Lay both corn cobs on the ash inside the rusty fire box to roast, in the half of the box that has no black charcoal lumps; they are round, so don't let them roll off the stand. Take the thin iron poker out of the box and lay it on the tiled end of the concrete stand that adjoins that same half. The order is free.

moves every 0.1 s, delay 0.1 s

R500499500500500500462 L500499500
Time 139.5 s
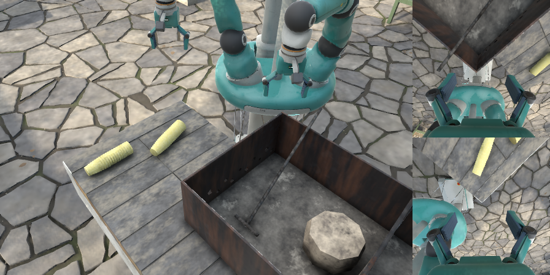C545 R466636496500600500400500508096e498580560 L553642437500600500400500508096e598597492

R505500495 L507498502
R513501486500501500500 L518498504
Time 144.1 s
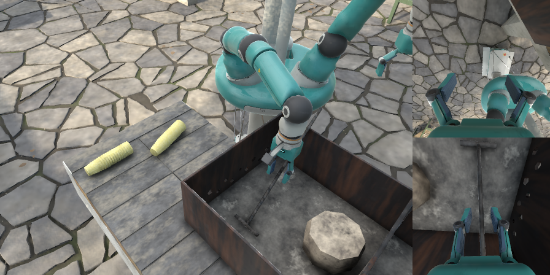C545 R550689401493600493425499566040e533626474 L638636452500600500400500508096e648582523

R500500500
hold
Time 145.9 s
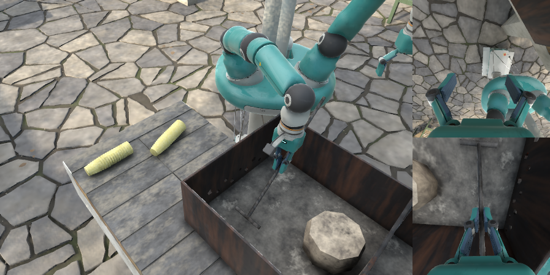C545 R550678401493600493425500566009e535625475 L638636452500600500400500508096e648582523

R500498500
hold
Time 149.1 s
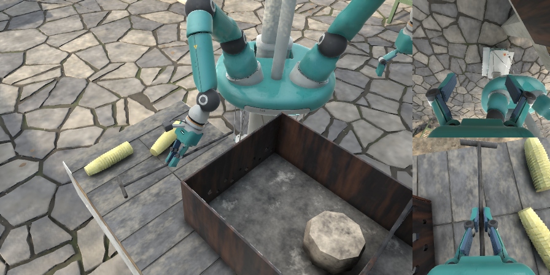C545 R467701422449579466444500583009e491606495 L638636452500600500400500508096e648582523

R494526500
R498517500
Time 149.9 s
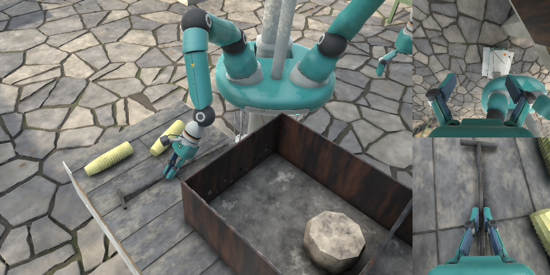C545 R465711422449579466444500583009e489612490 L638636452500600500400500508096e647582523

R500499500500500500540
R501498501500500500540
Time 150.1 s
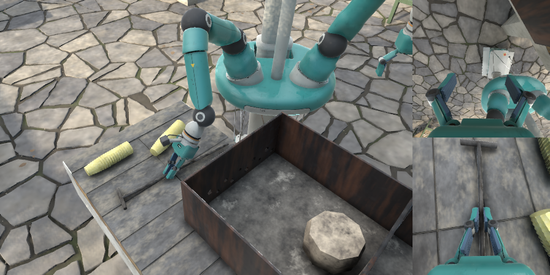C545 R465711421449579466444500583015e489612490 L638636452500600500400500508096e648582523

R501499501500500500540
R500499501500500500532
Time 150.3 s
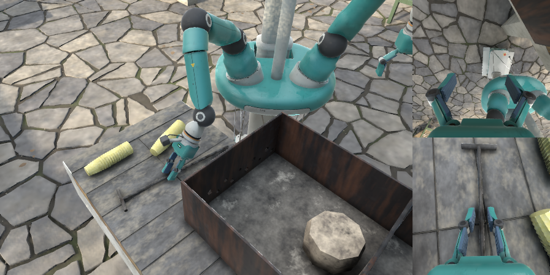C545 R465711422449579466444500583039e489612490 L638636452500600500400500508096e648582523

hold
hold
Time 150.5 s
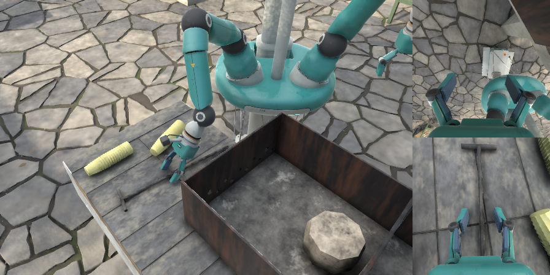C545 R465711422449579466444500583058e489612490 L638636452500600500400500508096e648582523

hold
R501493503
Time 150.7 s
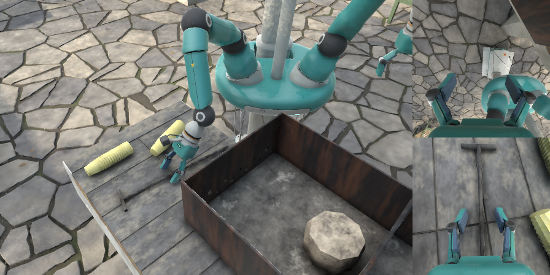C545 R465711422449579466444500583058e489612490 L638636452500600500400500508096e648582523

R502484509
R497474516500499499500
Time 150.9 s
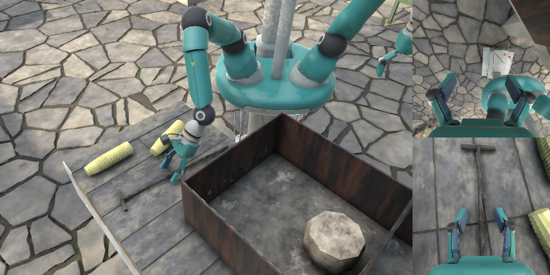C545 R466708423449579466444500583058e489610492 L638636452500600500400500508096e648582523

R485469523501497498500
R472470526502496497500
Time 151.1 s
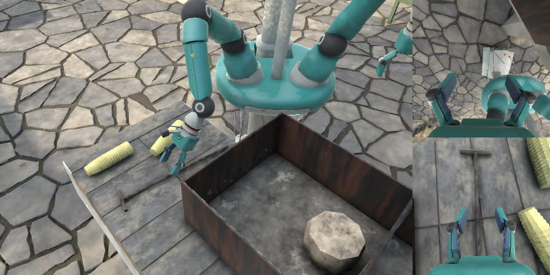C545 R463702428451580466443500582058e488604499 L638636452500600500400500508096e647582523

R464474526503496497500
R460478524503496497500
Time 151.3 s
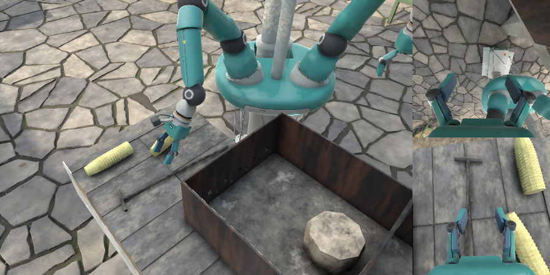C545 R455696434454582466440500580058e484600506 L638636452500600500400500508096e647582523

R457482522503496497500
R454487521503495497500
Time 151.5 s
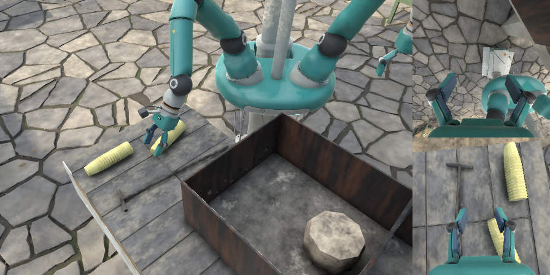C545 R446693438457584466438500578058e481598513 L638636452500600500400500508096e647582523

R453493519503495497500
R453500514502496498500
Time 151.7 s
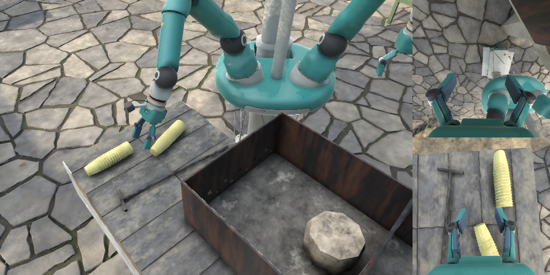C545 R436691443461585466435500576058e478598517 L638636452500600500400500508096e647582523

R454508509502497498500
R461514504502497499500
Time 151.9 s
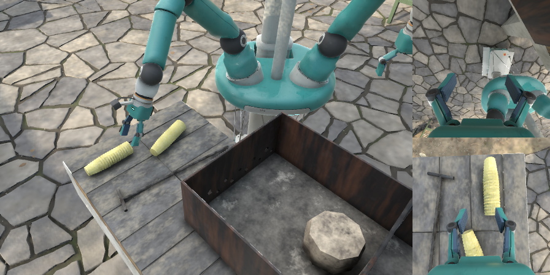C545 R426693445463586466433500575058e474601517 L638636452500600500400500508096e648582523

R474516499
R487512498
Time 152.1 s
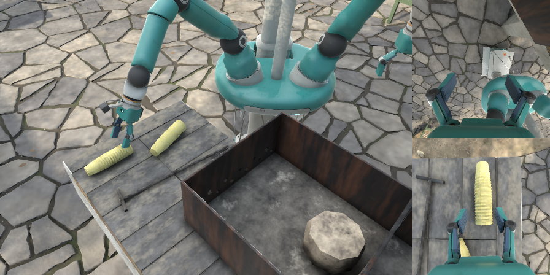C545 R420697445464587466432500573058e471604516 L638636452500600500400500508096e648582523

R495504499
hold
